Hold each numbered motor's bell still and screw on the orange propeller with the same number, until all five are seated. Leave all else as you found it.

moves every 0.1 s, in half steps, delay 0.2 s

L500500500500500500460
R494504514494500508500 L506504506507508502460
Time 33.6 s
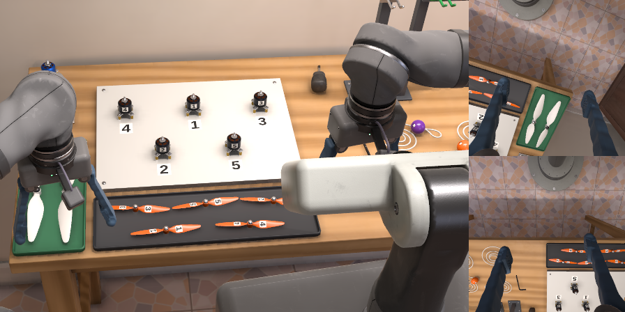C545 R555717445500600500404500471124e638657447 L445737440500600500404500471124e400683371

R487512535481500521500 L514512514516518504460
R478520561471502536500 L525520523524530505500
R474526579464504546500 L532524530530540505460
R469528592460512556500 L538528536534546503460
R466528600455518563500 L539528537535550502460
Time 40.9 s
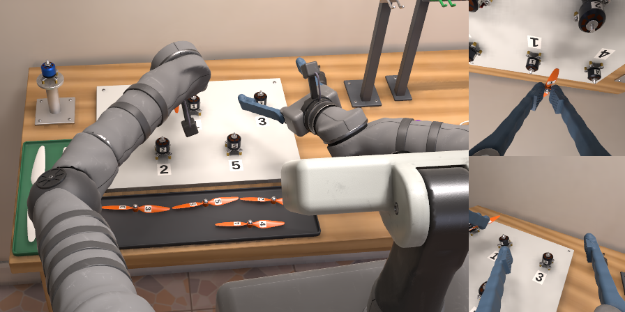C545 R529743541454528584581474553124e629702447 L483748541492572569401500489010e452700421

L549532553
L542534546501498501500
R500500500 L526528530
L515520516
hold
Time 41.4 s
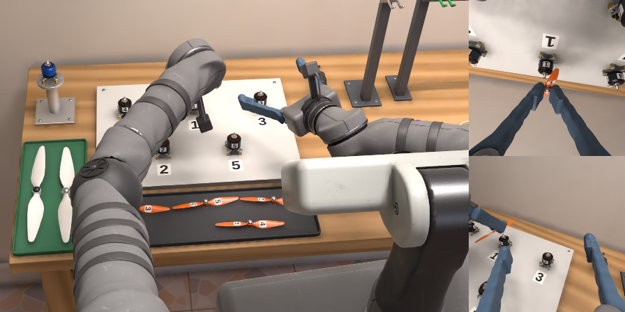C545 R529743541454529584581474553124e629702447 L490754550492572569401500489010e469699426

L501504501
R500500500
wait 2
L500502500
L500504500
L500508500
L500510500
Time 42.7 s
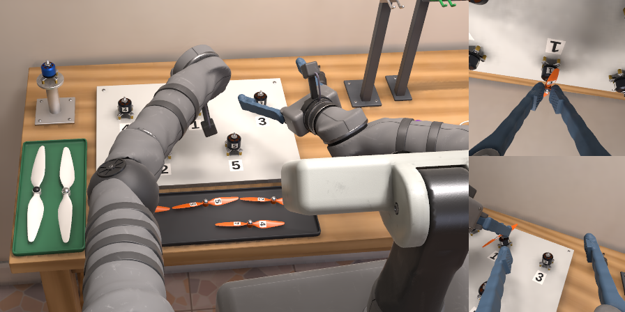C545 R529743541454528584581474553124e629702447 L491757550492572569401500488010e471700426

L503504500500530500500
L503504500500544500500
L504504499500548500500
L501502499500536500500
hold
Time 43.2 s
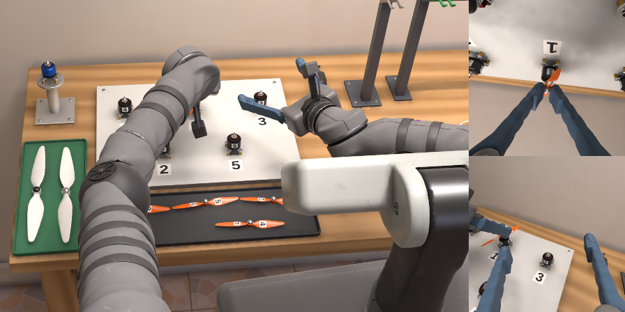C545 R529743541454528584581474553124e629702447 L491757550504572569400501506010e467701425

L500502500500508503500
hold
hold
hold
hold
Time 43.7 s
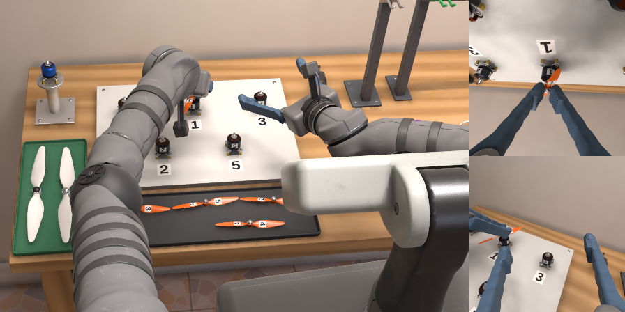C545 R529743541454528584581474553124e629702447 L492757550513572568402500518010e466701425

L500502500500500500540
L500502500500500500540
L500502500500500500540
L500502500500500500540
L500500500500500500540
L500500500500500500540
L500500500500500500540
L500500500500500500540
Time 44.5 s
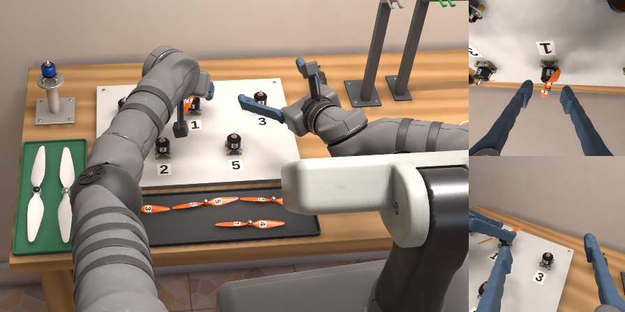C545 R529743541454528584581474553124e629702447 L492758550513572568402500518050e466701424

L500500500500500500540
L500500500500500500540
L500500500500500500534
hold
hold
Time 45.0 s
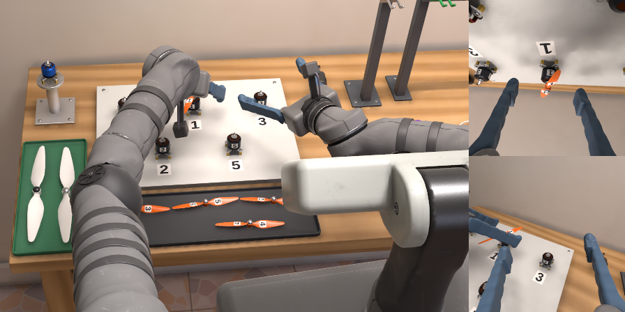C545 R529743541454528584581474553124e629702447 L492758550513572568402500518119e466701424

hold
R500500506 L500488500
R500498511 L500470500
R498496521500502500500 L496460496508506509500e459488492
R495496527 L490464484521518524500
R491498531 L488476470538532541500
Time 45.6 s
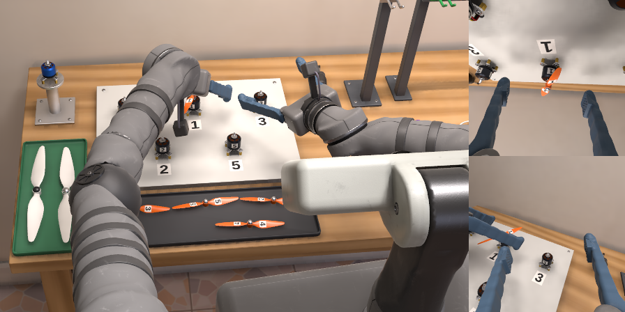C545 R529743542454528584581474553124e628701448 L492755550513572569402500518124e464700424

R487500535501502499500 L489486457549540556500
R481504538 L495490449556544569500
R475506541500504500500 L501490443563544579500
R473508541 L504488443565540587500
R470508541 L506486444567534591500
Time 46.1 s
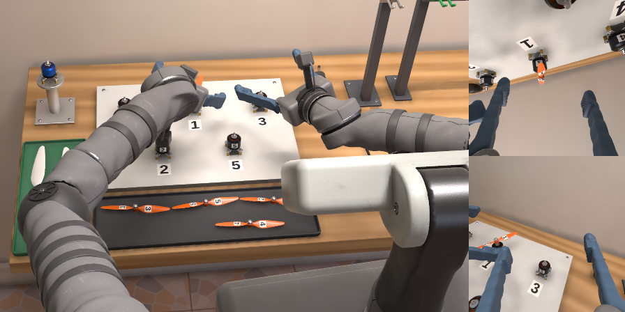C545 R527743549456528585581473551124e621701449 L489750544508553584415459534124e444708414

R468508542500504500500 L506484446565526593500
R467510541 L506484449562518593500
R466510539 L505486456560510587500e501560458
R467510541 L505488468554504578500
R467510541500502500500 L506492494542500560500
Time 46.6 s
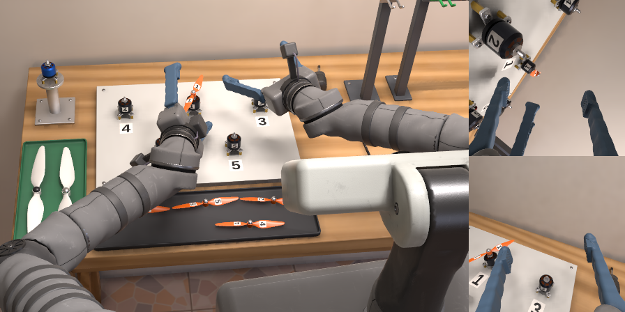C545 R521745557457528586582474550124e611702451 L490748534505520598461410520124e438720403

R468508539 L505496534525500537500
R471508536500504500500 L505500562
R474508534 L503504575
R480506525 L502504562
R487504515 L500502540
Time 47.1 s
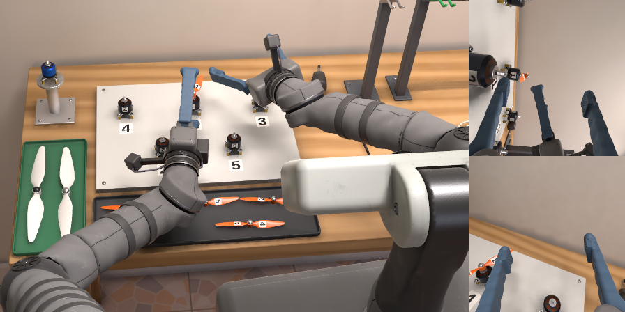C545 R514747565458528586583474549124e595702450 L491747535505495600499400495124e444725403

hold
hold
hold
hold
R493524496 L501498507
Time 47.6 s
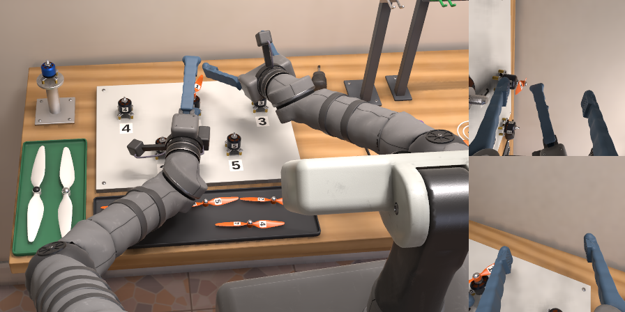C545 R511747569459528587583474548124e586703449 L491747543505495600500400495124e450724408

R486544489500498500500 L503494514
R498544472500496500500
R519522456 L500498508
R536506445501496499500
R504496427500488500500
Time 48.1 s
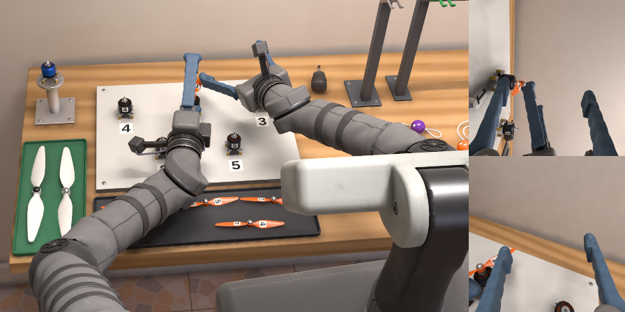C545 R511753565458528586583473549124e588707448 L491747544505496600500400496124e451723409

R445496400500478500500 L499498504
R405498420500476500500
R394500469500480500500
R399500523
R419488540 L499498504
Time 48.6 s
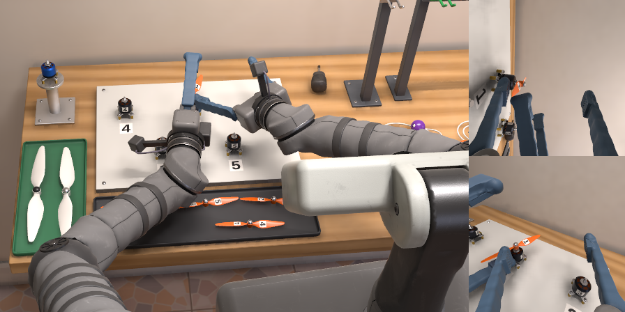C545 R504753551449528582577473557124e601708449 L491747544505496600500400496124e451723409

R450466529
R506452511500502500500
R575458497500510500500
R613478507499516499500
R604498544499520499500
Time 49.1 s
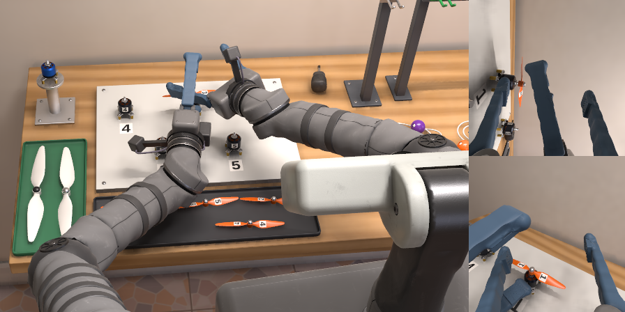C545 R494748556447528580576473559124e584704448 L491747544505496600500400496124e451723409

R574508584500520500500
R546512587500518500500
R526510558
hold
hold
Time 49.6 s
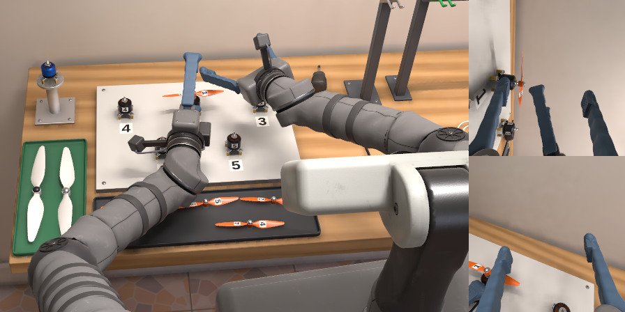C545 R511747567458529586583473549124e588702449 L491747544505496600500400496124e451723409

hold
hold
R492524497
R487544490500498500500
R497544475500496500500
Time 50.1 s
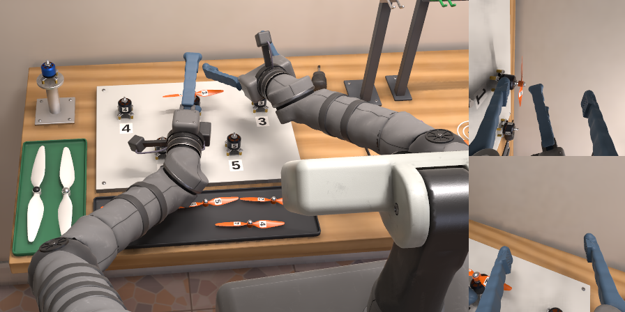C545 R512748568459529587583473548124e586703449 L491747544505496600500400496124e451723409

R518524458500496500500
R535506447
R504500424500490500500
R446496399500478500500
R406496418500474500500
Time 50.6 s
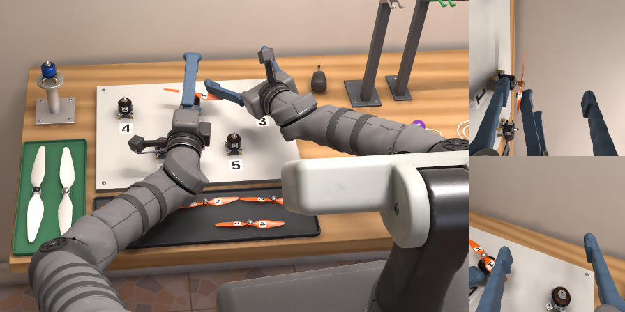C545 R513753560457529586582473550124e598707449 L491747544505497600500400497124e451723409

R396498470500480500500
R402500523500488500500
R419490540
R450468529
R500454511500502500500
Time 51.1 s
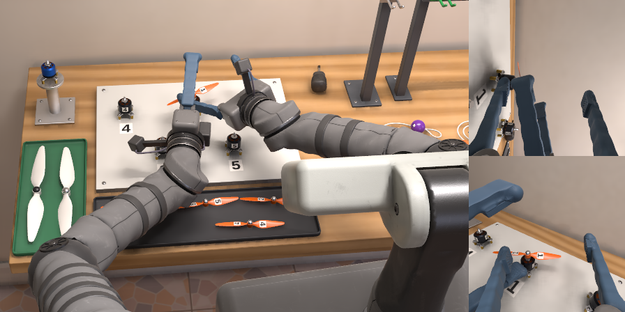C545 R496753553447528580576473560124e592707448 L491747544505496600500400496124e451723409

R571458498500508500500
R612476506500516500500
R607496541500520500500
R575508580499522501500
R544522588500518500500
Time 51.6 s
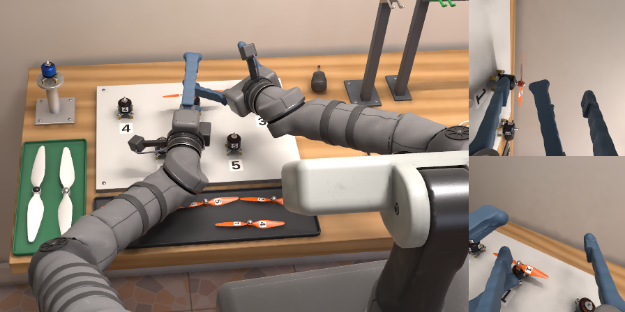C545 R503746556451528583578473556124e594702450 L491747544505497600500400497124e451723409

R516542557500510500500
R504550513500502500500
R512540475
R527518454500498500500
R529502438500496500500
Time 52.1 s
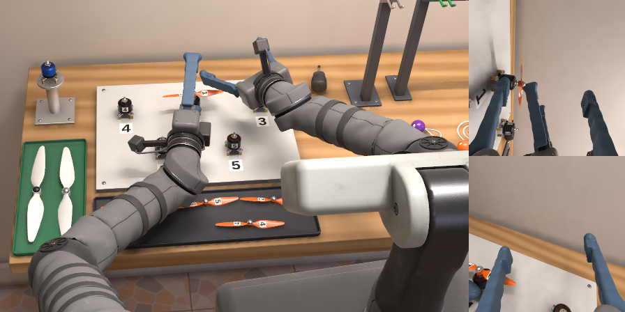C545 R510753566458528586583473550124e586706447 L491747544505496600500400496124e451723409

R481500415499486499500
R426498401500476500500
R396498436500476500500
R397500492500484500500
R405498534500490500500
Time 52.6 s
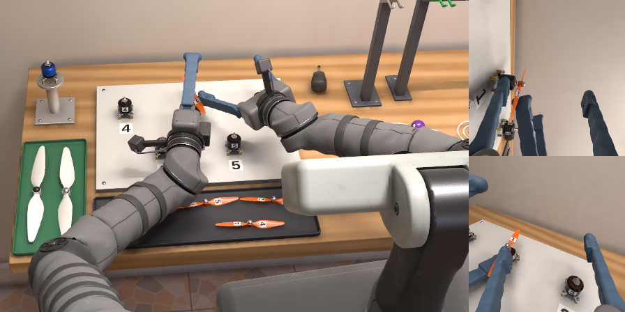C545 R505753551450528582578473557124e600707449 L491747544505496600500400496124e451723409

R430482537
R463460522
R530454505500504500500
R595464494500512500500
R617484517499518499500
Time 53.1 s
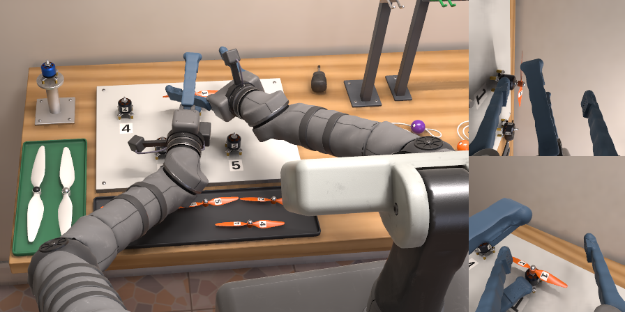C545 R492749555446528579575473560124e583705447 L491747544505496600500400496124e451723409

R595500555500520500500
R563510590500522500500
R533530580
R508548543500508500500
R504548499 L499498504
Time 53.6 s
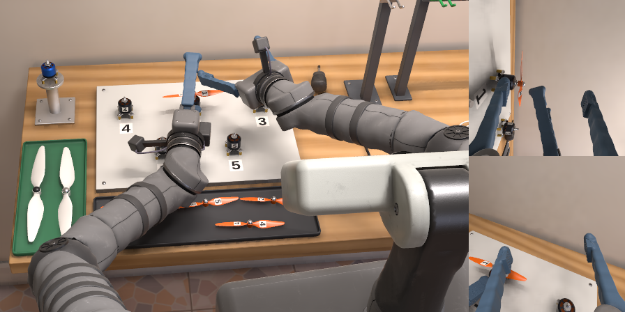C545 R510747564456528585582473551124e593702450 L491747544505496600500400496124e451723409

R515534466500498500500
R532512449
R518502432500492500500
R463498408499482499500
R413496408500474500500
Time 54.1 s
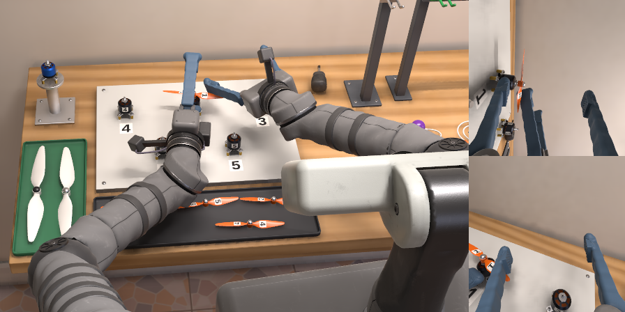C545 R513753561457528586582473550124e597707449 L491747544505497600500400497124e451723409

R395498452500478500500
R400500506500486500500
R412496538
R440476533
R480456517
